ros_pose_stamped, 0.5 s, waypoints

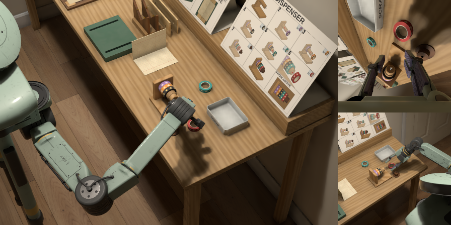R 698 -154 76, 39 53 -75, -81 -18 -55, 49. Base. Camera -11 -1215 1571, 34 55 -76, 85 -53 -1
pose: {position: {x: 0.6980, y: -0.1535, z: 0.0757}, orientation: {x: -0.768, y: 0.533, z: -0.010, w: 0.354}}
gripper: {position: 0.0493}
base: {forward: 0.0000, left: 0.0000, turn_left: 0.000}

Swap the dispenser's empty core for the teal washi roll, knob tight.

pose: {position: {x: 0.6958, y: -0.1321, z: 0.0811}, orientation: {x: -0.691, y: 0.579, z: 0.076, w: 0.426}}
base: {forward: -0.0002, left: 0.0000, turn_left: -0.001}
